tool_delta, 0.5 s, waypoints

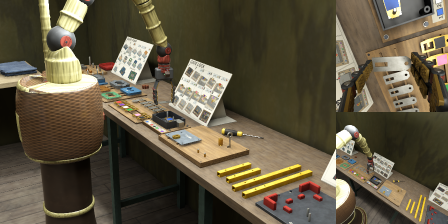R -27 713 2238, -1 100 0, -96 -1 -26, 79. Base. Camera 801, 0 33 94, 100 1 0

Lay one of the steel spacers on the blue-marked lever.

R567502501497499576494 B500500500
